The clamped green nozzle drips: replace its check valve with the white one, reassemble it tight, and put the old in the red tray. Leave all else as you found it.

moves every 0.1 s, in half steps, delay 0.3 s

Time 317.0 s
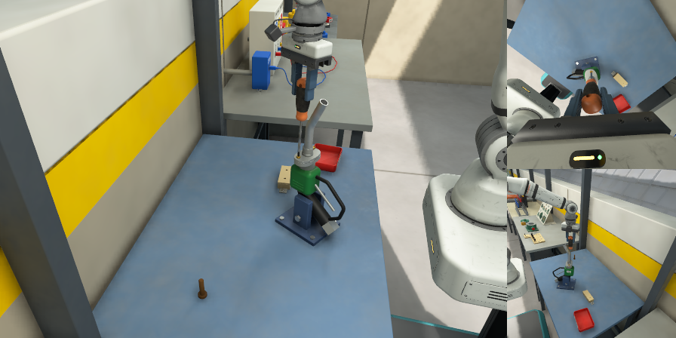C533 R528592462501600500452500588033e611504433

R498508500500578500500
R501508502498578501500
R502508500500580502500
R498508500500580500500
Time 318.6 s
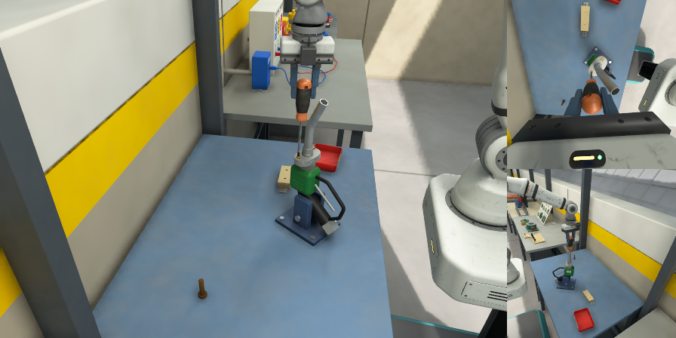C533 R529592462500600500599500484033e611503433

R502508500500578502500
R502508500500578502500
R498508500500580500500
R498508500500580500500
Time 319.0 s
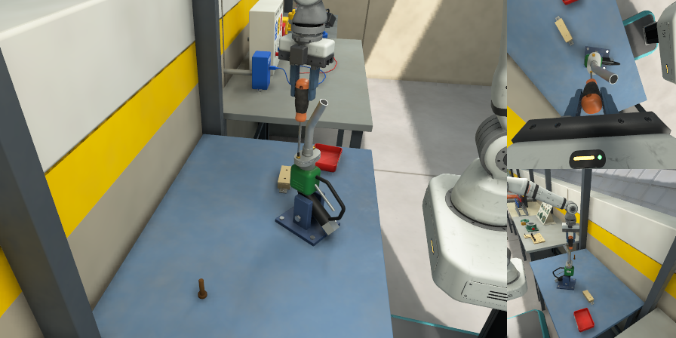C533 R529592462501600500575499434033e611503433

R498508500500578500500
R502506500500578502500
R498506500500574500500
R498506500500548500500
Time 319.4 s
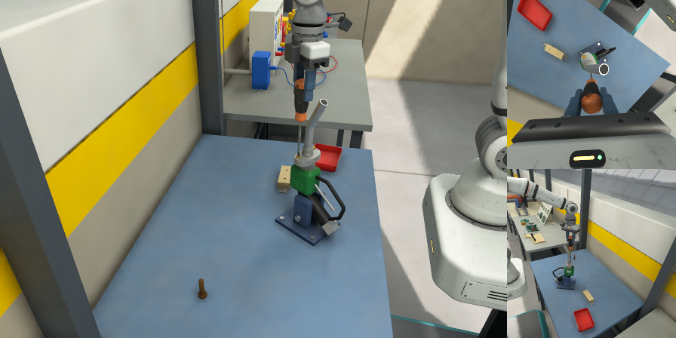C533 R529592462501600500529500404033e611503433

hold
hold
hold
R500498500
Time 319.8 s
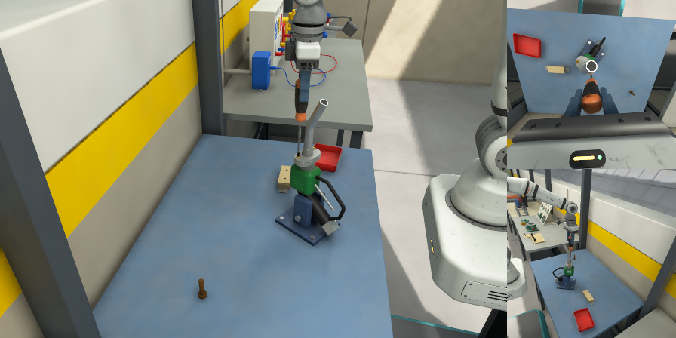C533 R529592462501600500494500400033e611503433

R498492500500494500500
R498490500500452500500
R502494500500406502500
R500498500500382500500
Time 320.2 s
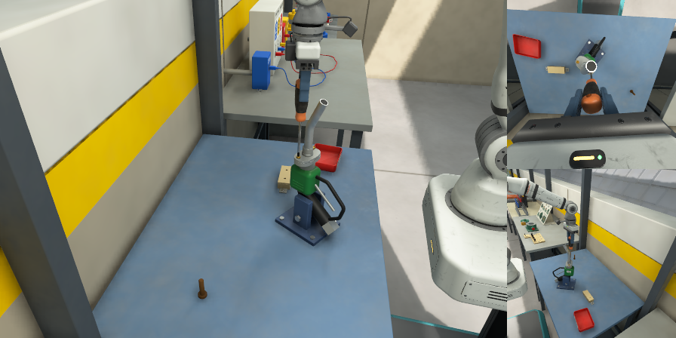C533 R528592462501600500496500400033e611503433

R501498502500380500500
R500498502500378500500
R500500500500378500500
R500500500500378500500
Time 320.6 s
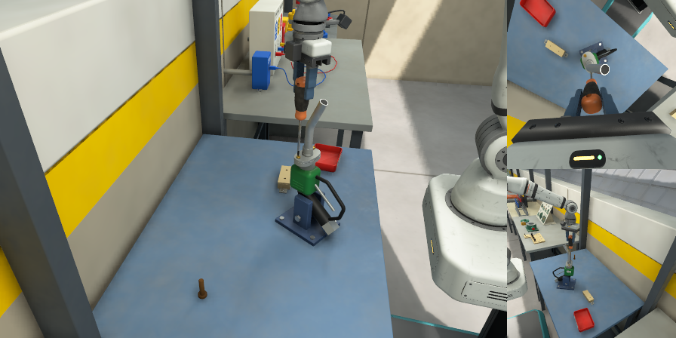C533 R528591462500600500565500424033e612503432

R500500502500378500500
R500500502500376500500
R500500502500376500500
R500500500500378500500
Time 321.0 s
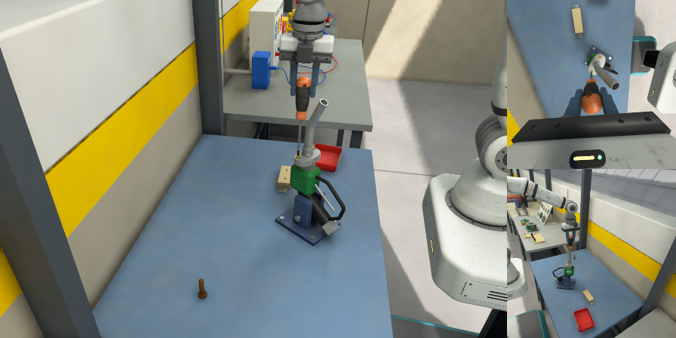C533 R528591462500600500600500501033e612503433

R500498500500378500500
R500498500500378500500
R500498498502378500500
R500500498502378500500
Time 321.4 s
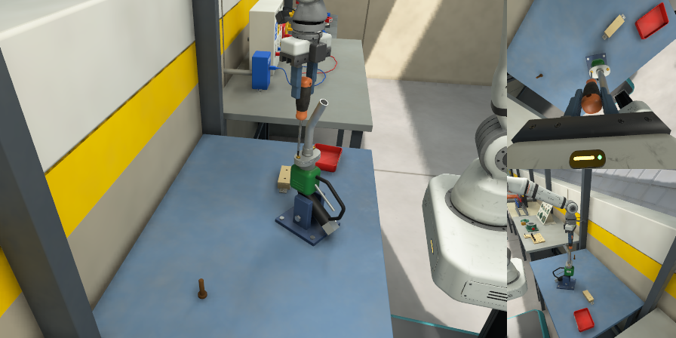C533 R528591462500600500563500578033e612503433

R500500500500376500500
R499500498500376498500
R497500497500378498500
R500498498500378500500
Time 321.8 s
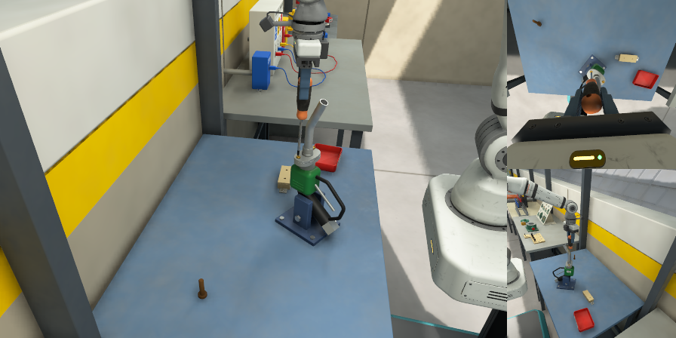C533 R528591462500600500480500598033e612503433

R500498498500376500500
R500500500500376500500
R500500500500378500500
R502500500500378500500
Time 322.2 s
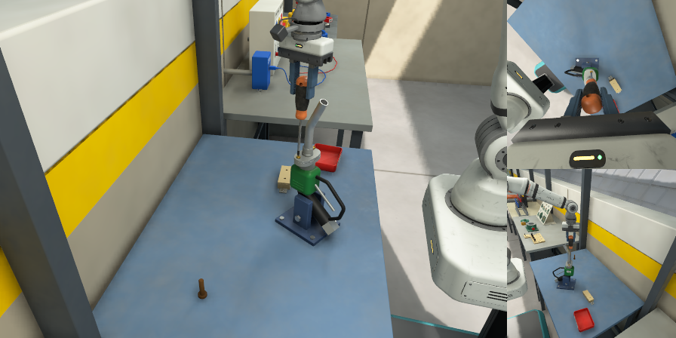C533 R528591462501600500412501547033e611503433

R502498499500378500500
R502500499500378500500
R500502500500386500500
R500502500500426500500
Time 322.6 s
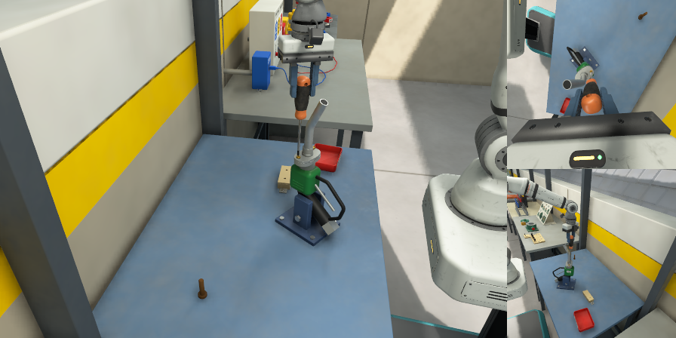C533 R528591462501600500408501462033e611503432

R500500500500470500500
hold
hold
hold
